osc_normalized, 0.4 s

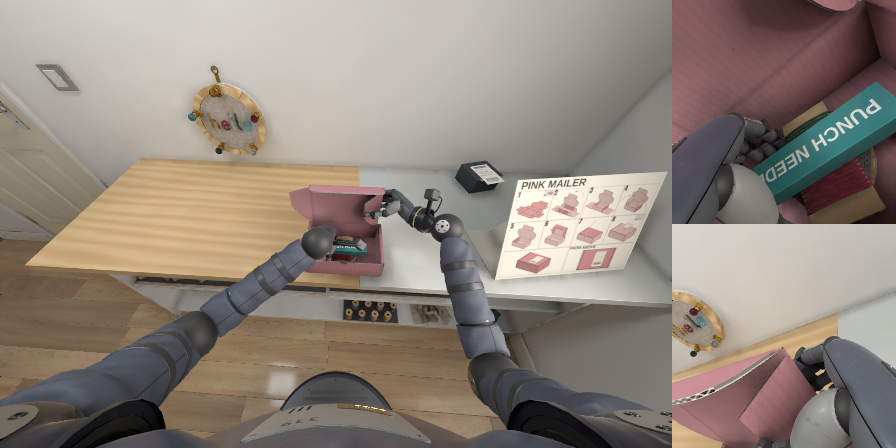R 597 -96 160, 14 93 -34, 99 -15 1, 53, tips 15 10 124, 21 77 126, 4 78 125, -12 78 122, -28 80 109. L 530 21 16, 1 -1 -100, -100 7 -2, 84, tips 14 4 124, 21 -95 126, 4 -95 125, -13 -97 122, -27 -97 106. Base. Head 0 50. Camera 125 0 633, 64 0 -77, 0 -100 0

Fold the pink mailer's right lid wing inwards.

[-0.005, -0.103, 0.004, 0.000, 0.000, 0.000, -0.09, 0.000, -0.006, 0.003, 0.000, 0.000, 0.000, 0.000, 0.000, 0.000, 0.000, 0.000, 0.000, 0.000, 0.000, 0.000, 0.000, 0.000, 0.000, 0.000, 0.000, 0.000, -0.71, 0.000, 0.000, 0.000, 0.000, 0.000, 0.000, 0.000, 0.000, 0.000, 0.000, 0.000, 0.000, 0.000, 0.000, 0.000, 0.000, 0.000, 0.000, 0.000, 0.000]
